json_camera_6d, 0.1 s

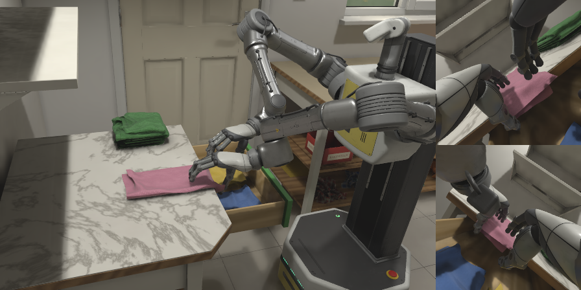R 14 54 1225, -50 86 14, -68 -28 -68, 60, tips 12 13 134, 25 89 135, 7 89 135, -11 89 131. L -33 111 1148, -58 73 36, 81 47 35, 88, tips 10 2 134, 25 -102 135, 6 -102 135, -11 -103 132. Base. Camera 1457, 5 -87 -49
{"right": {"position": [0.014, 0.054, 1.225], "rotation": [0.544, 0.431, -0.720, -0.676, -0.282, -0.681], "gripper": 0.060, "thumb": [0.012, 0.013, 0.134], "index": [0.025, 0.089, 0.135], "middle": [0.007, 0.089, 0.135], "ring": [-0.011, 0.089, 0.131]}, "left": {"position": [-0.033, 0.111, 1.148], "rotation": [-0.090, -0.493, 0.865, 0.807, 0.472, 0.354], "gripper": 0.088, "thumb": [0.010, 0.002, 0.134], "index": [0.025, -0.102, 0.135], "middle": [0.006, -0.102, 0.135], "ring": [-0.011, -0.103, 0.132]}, "base": [0.000, 0.000, 0.000]}

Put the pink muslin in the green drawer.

{"right": {"position": [0.014, 0.054, 1.225], "rotation": [0.544, 0.431, -0.720, -0.676, -0.282, -0.681], "gripper": 0.060, "thumb": [0.013, 0.013, 0.134], "index": [0.025, 0.089, 0.135], "middle": [0.007, 0.089, 0.135], "ring": [-0.011, 0.090, 0.131]}, "left": {"position": [-0.030, 0.108, 1.146], "rotation": [-0.090, -0.493, 0.865, 0.807, 0.473, 0.354], "gripper": 0.079, "thumb": [0.010, -0.002, 0.134], "index": [0.025, -0.097, 0.135], "middle": [0.006, -0.098, 0.135], "ring": [-0.011, -0.099, 0.132]}, "base": [0.000, 0.000, 0.000]}
